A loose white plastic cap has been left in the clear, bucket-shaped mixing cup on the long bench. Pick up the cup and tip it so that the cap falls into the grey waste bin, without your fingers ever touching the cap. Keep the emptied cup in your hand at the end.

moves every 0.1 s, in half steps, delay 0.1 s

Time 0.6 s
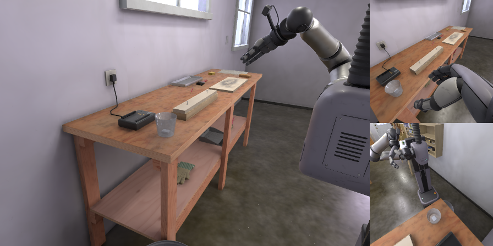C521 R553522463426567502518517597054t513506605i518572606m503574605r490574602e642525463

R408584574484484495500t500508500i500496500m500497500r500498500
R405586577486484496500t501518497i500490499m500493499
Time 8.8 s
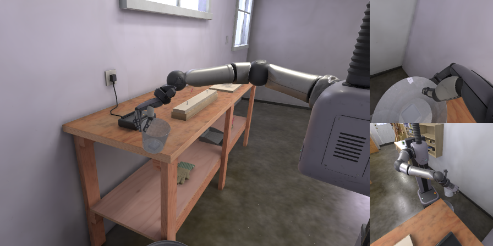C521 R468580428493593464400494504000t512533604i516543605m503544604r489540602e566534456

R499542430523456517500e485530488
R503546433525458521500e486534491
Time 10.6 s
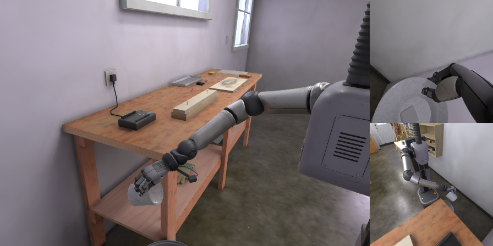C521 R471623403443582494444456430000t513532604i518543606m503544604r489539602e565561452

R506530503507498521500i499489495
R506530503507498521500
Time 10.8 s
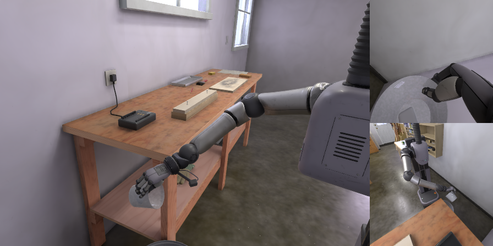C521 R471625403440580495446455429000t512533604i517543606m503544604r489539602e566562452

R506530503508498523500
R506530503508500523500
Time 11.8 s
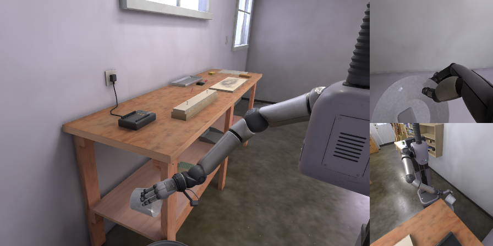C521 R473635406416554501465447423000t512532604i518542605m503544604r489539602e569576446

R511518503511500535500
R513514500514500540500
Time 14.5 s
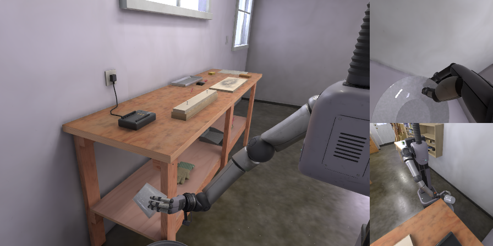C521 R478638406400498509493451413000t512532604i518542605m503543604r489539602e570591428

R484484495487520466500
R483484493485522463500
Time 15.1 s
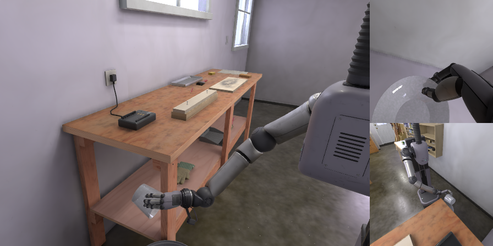C521 R474636406408529526462447425000t513532604i518542605m504543605r489539602e576589439

R486490499477522465500
R486492499478522466500e517512498
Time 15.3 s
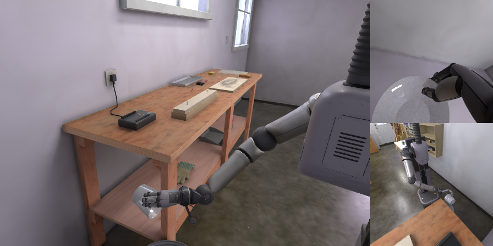C521 R473636406412537529454446429000t513532604i518542605m504543605r489539602e576589440

R487492500477522469500e512512493
R488492499477520469500e504508495
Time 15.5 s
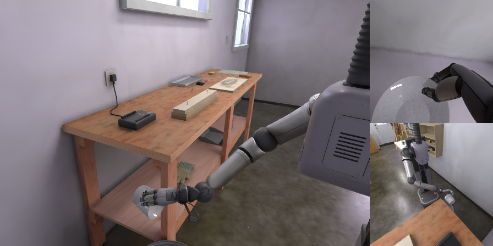C521 R472635406419549532443447437000t513532604i518542605m504543605r489539602e578590440

R489492501475520470500
R489494501473520471500
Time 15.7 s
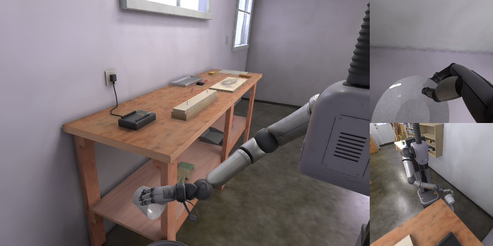C521 R471635407424555533437448442000t513532604i518542605m504543605r489539602e578590439

R490496503473522471500
R492498502473522471500
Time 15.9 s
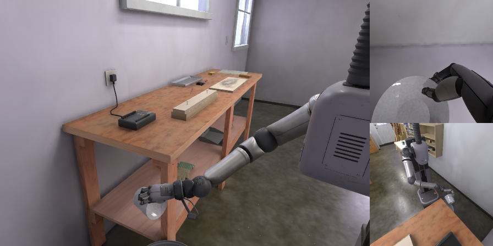C521 R470635407432565532429449452000t513532604i518542605m504543605r489539602e576589440

R493498504472522472500
R493498504469524471500e478480500
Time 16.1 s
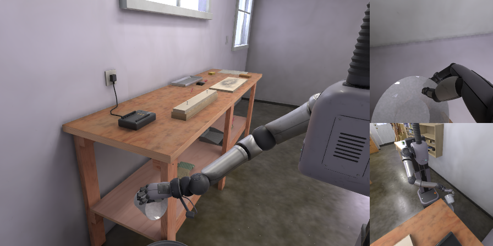C521 R470635407439573531422452460000t513532604i518542605m504543605r489539602e574587440

R496498505467524472500
R496500502465524473500
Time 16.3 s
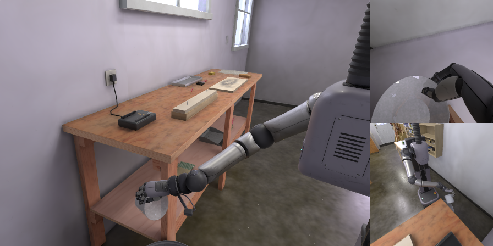C521 R470635408447580528416455470000t513532604i518542605m504543605r489539602e573586440

R497500504465524473500
R497500504464524474500
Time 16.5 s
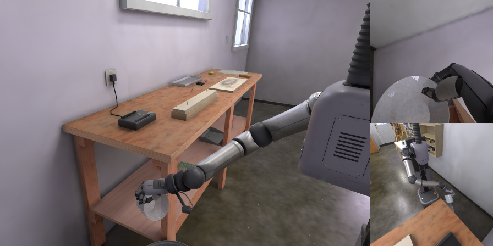C521 R470636408454586523411458479000t513532604i518542605m504543605r489539602e571584440

R498500505463526477500
R500500504463526477500e490492498
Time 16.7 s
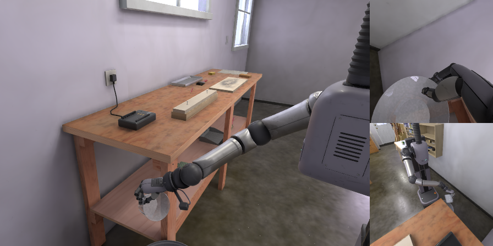C521 R470636408462591517408463490000t513532604i518542605m504543605r489539602e570583440

R502500504462526479500t502512496m500497498
R504502503460524480500
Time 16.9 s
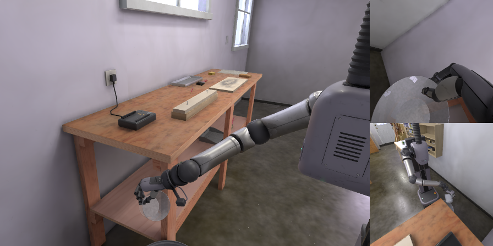C521 R470636408468594510405468500000t513532604i518542605m504543605r489539602e569582440

R504502503461524482500
R504502503459524483500
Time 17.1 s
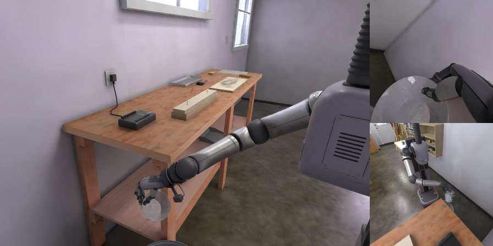C521 R470637408473596502404473510000t513532604i518542605m504543604r489539602e569582440

R505502502458526484500
R507504501459526486500e506508499
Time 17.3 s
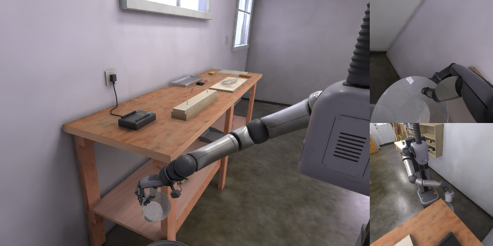C521 R471637408477597495404478517000t513532604i518542605m504543604r489539602e569582440

R507504501457526487500
R508504498458524488500
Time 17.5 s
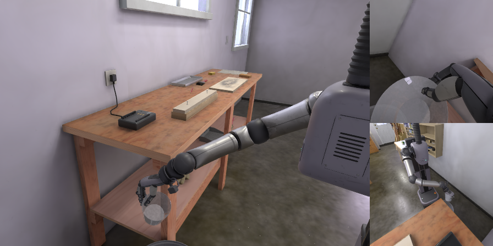C521 R472637408480596482405486528000t513532604i518542605m504543604r489539602e570583440

R508504498457524491500
R509504495458526493500
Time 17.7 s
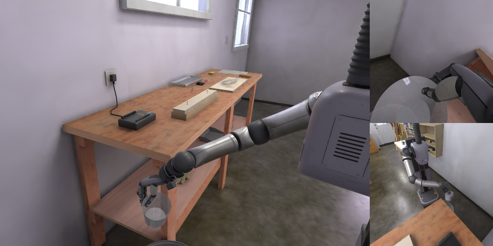C521 R472638408481594472407492535000t513532604i518542605m504543604r489539602e570583440

R511504494456526494500
R511504494456526494500
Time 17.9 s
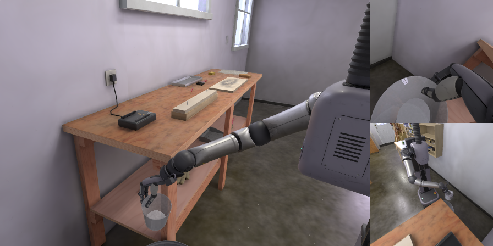C521 R473638407481591463410498543000t513532604i518542605m504543604r489539602e572584441

R511502494460524496500e523522497
R508502494462522497500
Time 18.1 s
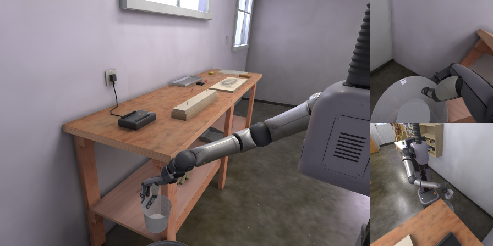C521 R474638406479586454413505549000t513532604i518542605m504543604r489539602e573586441

R507502492469518501500
R505502493475512500500
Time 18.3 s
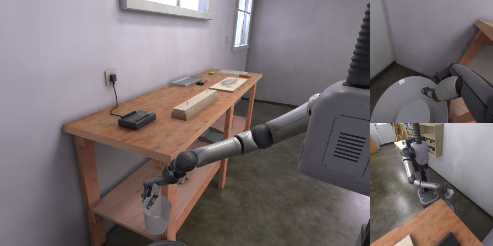C521 R474638406477581447416510553000t513532604i518542605m504543604r489539602e575588440

R504500495485508501500
hold
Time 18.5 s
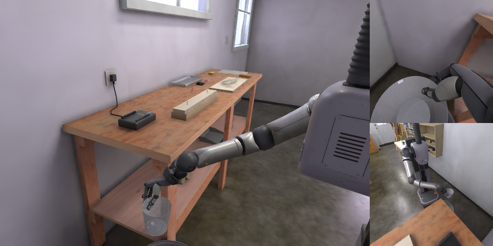C521 R474638405475579444417512554000t513532604i518542605m504543604r489539602e575588440

hold
hold
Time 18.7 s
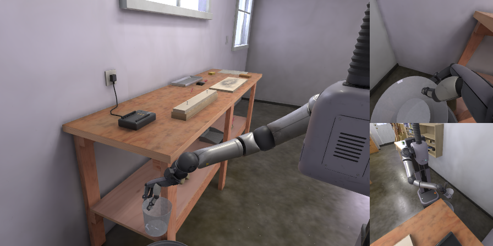C521 R475638405474578442417513555000t513532604i518542605m504543604r489539602e576589440

hold
hold
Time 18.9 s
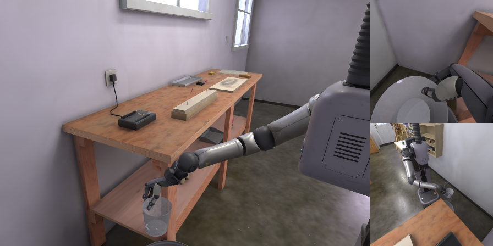C521 R475638405474577442417513555000t513532604i518542605m504543604r489539602e576589440

hold
hold
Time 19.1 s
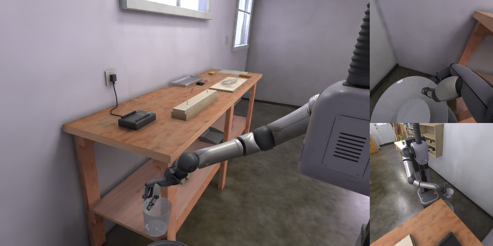C521 R475638405474577442417513555000t513532604i518542605m504543604r489539602e576589440

hold
hold
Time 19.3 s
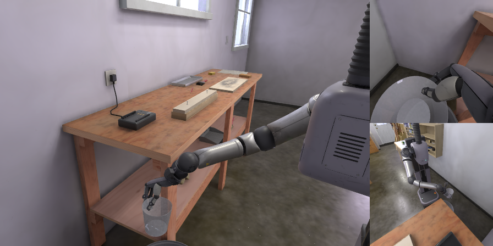C521 R475638405474578442417513555000t513532604i518542605m504543604r489539602e576589440

hold
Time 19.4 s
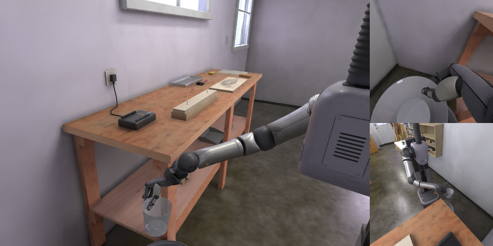C521 R475638405474578442417513555000t513532604i518542605m504543604r489539602e576589440

hold
hold
hold
hold
hold
hold
hold
hold
hold
hold
hold
hold
hold
hold
hold
hold
hold
hold
hold
hold
hold
hold
hold
hold
hold
Rt501512496i499490496m500498499r501498499
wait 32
Rt502513496m500499499r500499499
hold
hold
hold
hold
hold
hold
hold
hold
hold
hold
hold
hold
hold
hold
hold
hold
hold
hold
hold
hold
Rr500499500
hold
hold
hold
hold
hold
hold
hold
hold
hold
hold
hold
hold
hold
hold
hold
hold
hold
hold
hold
Ri498489495m500499500r501498499
hold
hold
hold
hold
hold
hold
hold
hold
hold
hold
hold
hold
hold
hold
hold
hold
hold
hold
hold
hold
hold
hold
Rt502514495i496489495r500497498
hold
hold
Rt503513495i501489496r501499500
done
